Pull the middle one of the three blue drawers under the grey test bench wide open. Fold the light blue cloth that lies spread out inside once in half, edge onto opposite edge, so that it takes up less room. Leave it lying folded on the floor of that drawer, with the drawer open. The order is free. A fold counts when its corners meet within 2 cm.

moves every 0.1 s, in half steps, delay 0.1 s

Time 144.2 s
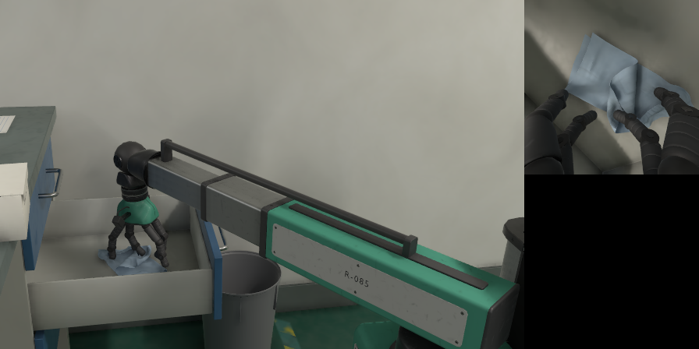C522 R434677571507600498405507530123t519430647i518569647m482510647r482469647e448617555

R500462500e500464500
R500470500e500470500
R500486500e500486500
hold
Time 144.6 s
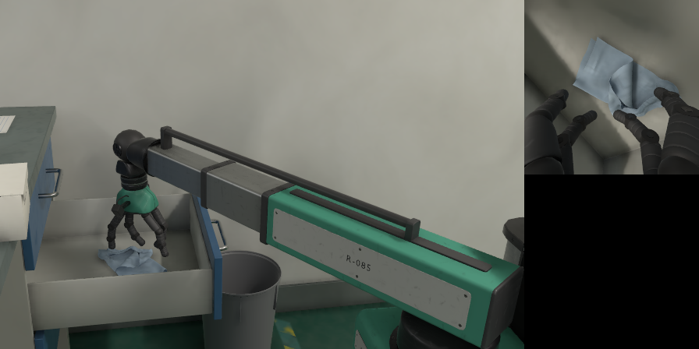C522 R434671571507600498405507530123t519430647i518569647m482510647r482469647e448610555

hold
R497502503500510500500
R496500507501520503500
R493500508501528503500
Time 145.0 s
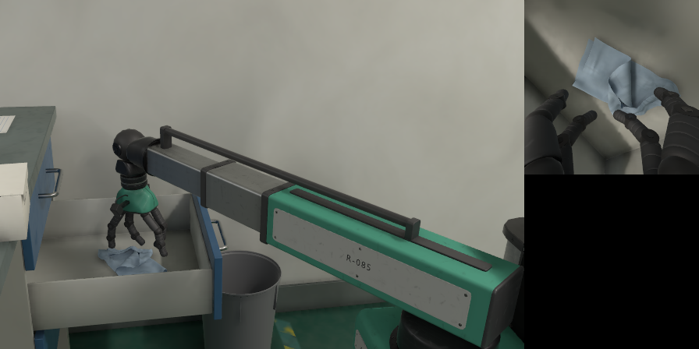C522 R433671571506600498406507535123t519430647i518569647m482510647r482469647e448609556

R493500508501532503500
R491502509501534503500
R492500510503536503500
R492500510503536503500
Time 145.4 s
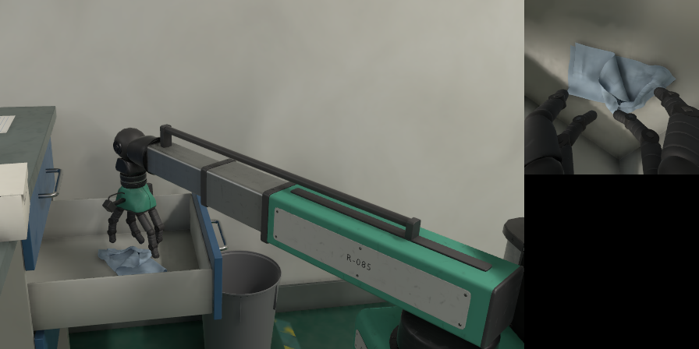C522 R432671573504600498418504556123t519430647i518569647m482510647r482469647e448609558

R492500510503534503500
R492502512501534503500
R492500510501534503500
R492500510503530503500
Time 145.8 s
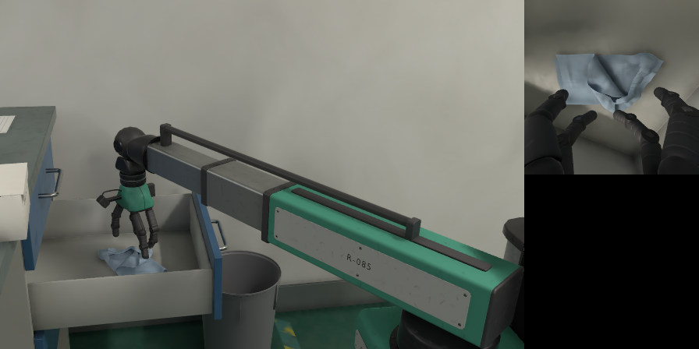C522 R430671576501600499436502576123t519430647i518569647m482510647r482469647e447609559

R494500506504524501500
hold
R499500502500504500500
hold
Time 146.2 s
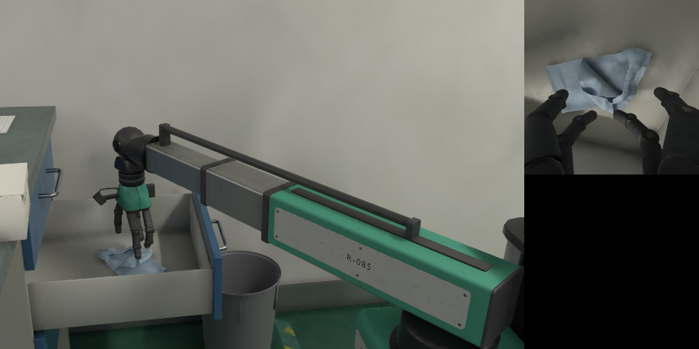C522 R429671577500600501447500585123t519430647i518569647m482510647r482469647e447609560

hold
Ri500495501m500509500r500490500
Ri500484503m500508499r500482501
Ri500482503m500508499r500482500
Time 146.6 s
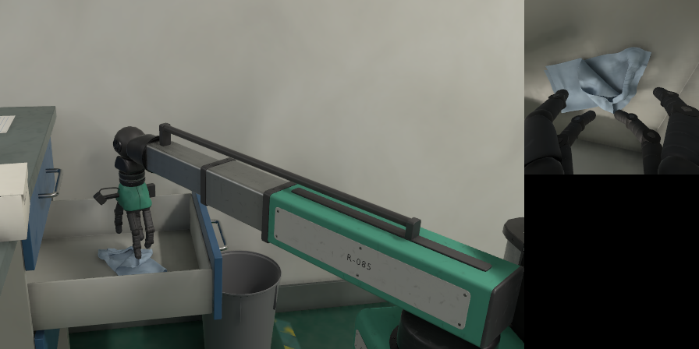C522 R429671577500600500447500585120t519430647i518566647m482513647r482464647e447609560

Ri500482503m500510500r500484500
Ri500485501m500512501r500488500
Ri500489500r500491500
Ri500492499m500506500r500492500
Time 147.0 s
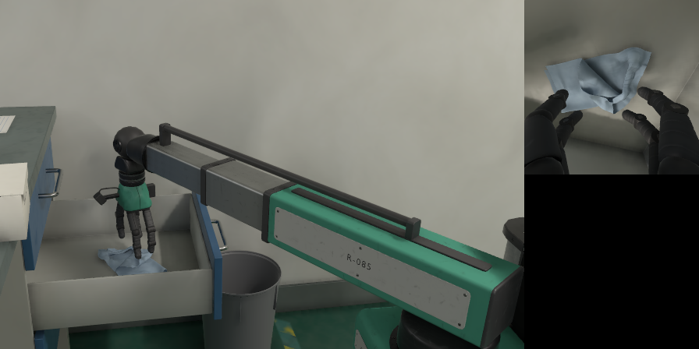C522 R429671577500600500447500585099t519430647i518544650m482525647r482444648e447609560

Ri500494499r500493500
Ri500495498r500493500
Ri500495498r500493499
Ri500495498r500493499
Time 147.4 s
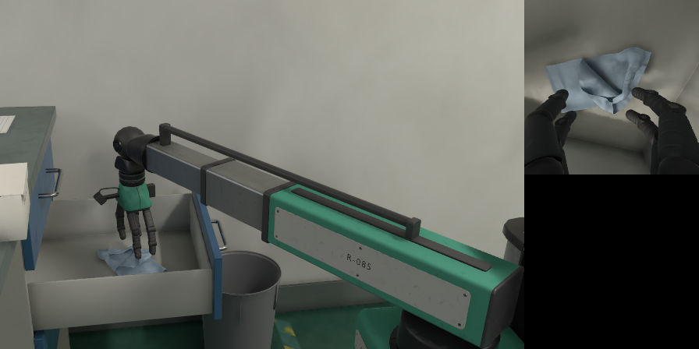C522 R429671577500600500447500585091t519430647i518536648m482529647r482435648e447609560

hold
hold
R497500497499502502500
R496500494496504505500
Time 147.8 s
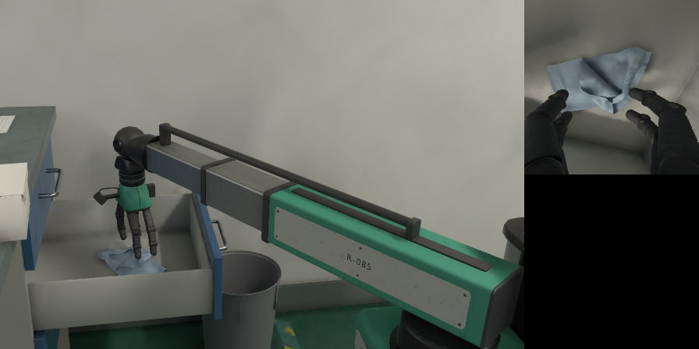C522 R429671577500600500448500585087t519430647i518533647m482529647r482429647e447609560

R497500495497504503500
hold
hold
hold
R500504500
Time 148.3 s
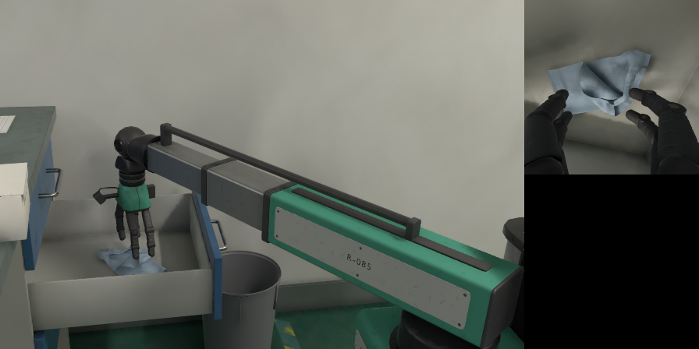C522 R428671576498600499449500586087t519430647i518533647m482529647r482429647e447609560

R500518500e500518500
R500534500e500534500
R500544500e500542500
R500542500e500542500
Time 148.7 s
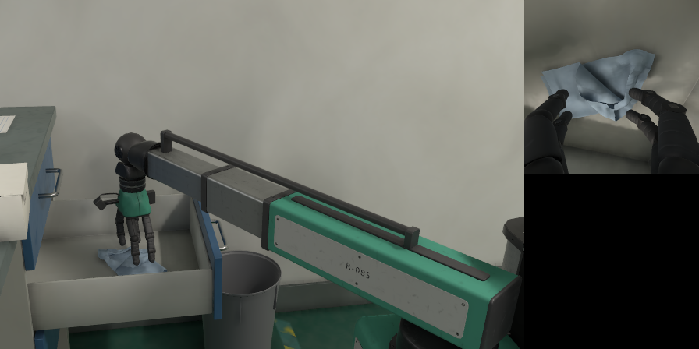C522 R428676576498600499449500586087t519430647i518533647m482529647r482429647e447613560

R500530500e500530500
hold
R500502500
hold
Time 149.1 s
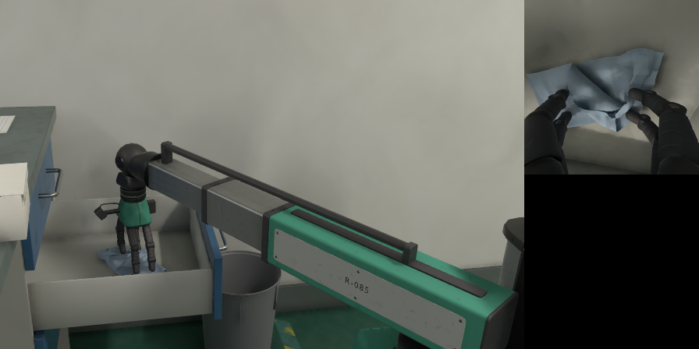C522 R428681576498600499449499586086t519430647i518532646m482529646r482429647e447620560

hold
R500502500496500499500
hold
R500502500496500499500
hold
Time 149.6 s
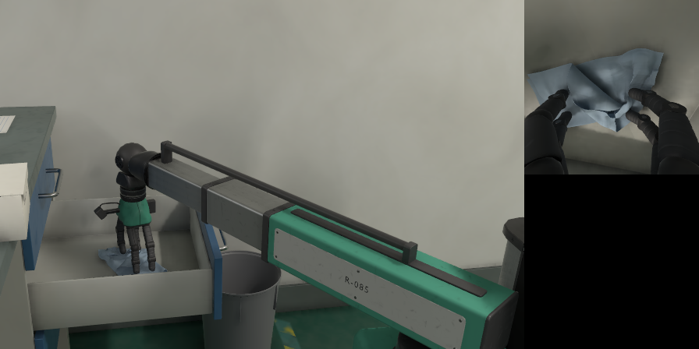C522 R428681577498600498449500586086t519430647i518532646m482529646r482429647e447619560

hold
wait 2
R500504500
R500506500
Rm500501502
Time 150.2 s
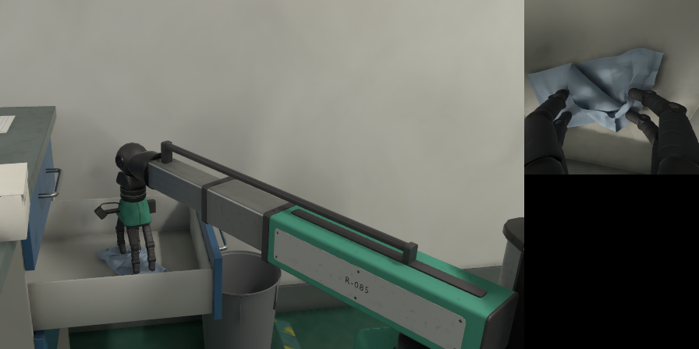C522 R428681577498600498449500586086t519430647i518532646m482528645r482429647e447620561

R501504498i500501501m500502503
Rm500501503
hold
Rm500500503
Ri500516501m500516501
Ri500517501m500517502
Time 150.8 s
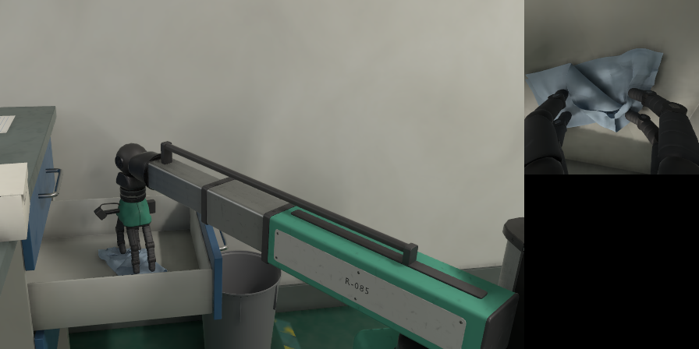C522 R428681577498600499449500586086t519430647i518532646m482528645r482428646e447620560

Ri500517501m500517502
Ri500515501m500517501
Ri500512501m500517501
Ri500510501m500517500
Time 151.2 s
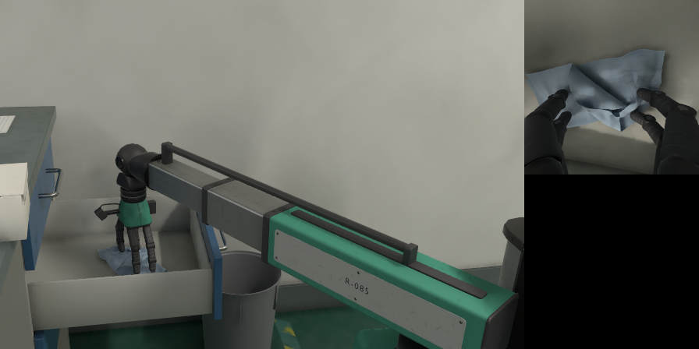C522 R428681576498600499449500586099t519430647i518545645m482538645r482428646e448620560

Rt500501500i500509501m500517499
Rm500517499
Rt500502500m500510500
Ri500510501m500503502
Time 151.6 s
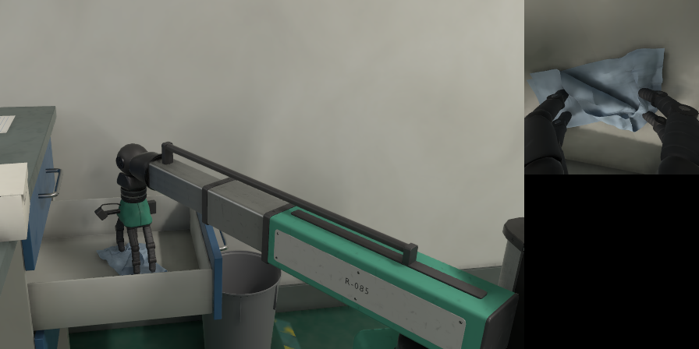C522 R428681576498600498449500586100t519430647i518546645m482557644r482428646e448620560

Rt500502500i500512500
Rm500500502
Ri500509500m500499502
Ri500505501m500496504
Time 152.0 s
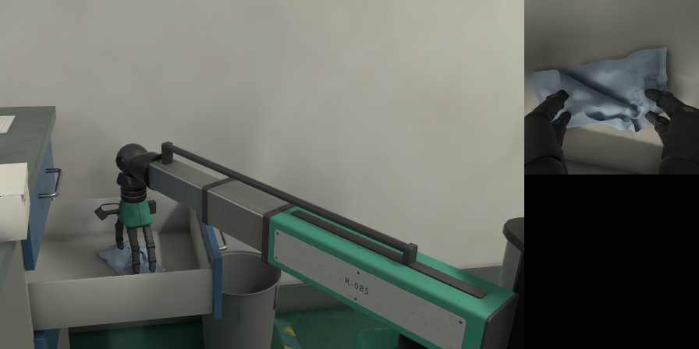C522 R428681576498600499449500586109t519432646i518556646m482559645r482428646e448620560

Ri500501501m500493504
Ri500499501
Rm500493504
R499502502m500494503
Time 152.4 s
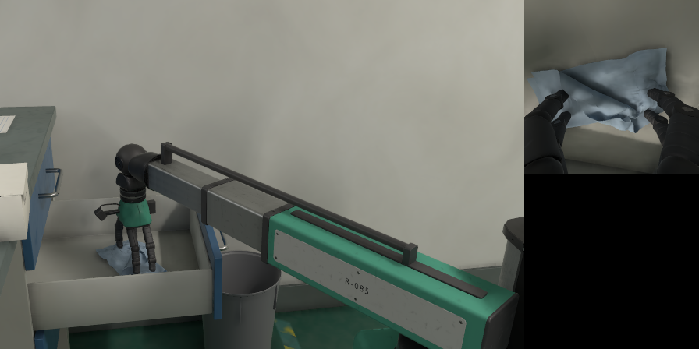C522 R428681576498600500449499586111t519432646i518559647m482558647r482428646e447620559

R499494502i500499500m500495503e499490515
R499478502m500498503e499476516
R499464502m500504501e497464514
R500462500m500511498e499464510
